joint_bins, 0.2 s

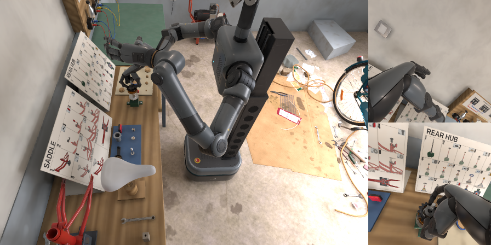R joints 55 43 -59 112 42 -80 98, 586 -3 930, -7 36 -93, 95 -26 -17, 23, tips 18 19 108, 26 73 109, 6 44 68, -13 42 61. L joints 32 58 15 115 -105 57 -96, 549 169 1321, 39 -91 -16, -92 -38 -8, 96, tips 17 13 122, 29 -106 123, 6 -107 125, -18 -107 121. Torso joints 620. Base. Camera 404 876 1754, -9 -60 -79, -100 6 7

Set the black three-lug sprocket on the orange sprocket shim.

128 127 128 128 128 127 128 52 128 128 128 128 128 128 128 128 128 128 128 128 128 128 128 128 128 128 127 255 128 128 128 128 128 128 128 128 128 128 128 128 128 128 128 128
